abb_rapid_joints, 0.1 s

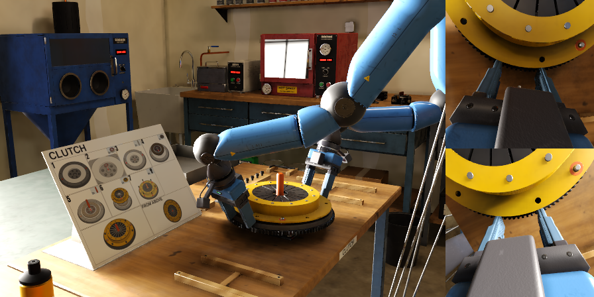R joints -16 -13 100 19 -71 -51, 386 -58 887, 20 37 -91, 89 -46 0, 61. L joints 11 26 50 22 -93 -130, 524 215 887, -19 -42 -89, -89 45 -2, 60. Torso joints 840. Base. Camera 132 1307 1343, 36 -90 -23, -93 -37 -1
T_ROB_R: MoveAbsJ [-15.8,-12.6,99.9,19.0,-70.5,-50.7], vmax, fine, tool0;
T_ROB_R: g_MoveTo 60.7;
T_ROB_L: MoveAbsJ [10.8,26.5,50.1,22.2,-92.9,-130.1], vmax, fine, tool0;
T_ROB_L: g_MoveTo 60.3;
Set_torso [839.5];
Set_base [0.0,0.0,0.0];

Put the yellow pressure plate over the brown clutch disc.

T_ROB_R: MoveAbsJ [-15.3,-13.2,100.5,20.0,-69.5,-52.5], vmax, fine, tool0;
T_ROB_R: g_MoveTo 60.0;
T_ROB_L: MoveAbsJ [11.2,26.7,48.9,23.3,-92.6,-130.2], vmax, fine, tool0;
T_ROB_L: g_MoveTo 59.8;
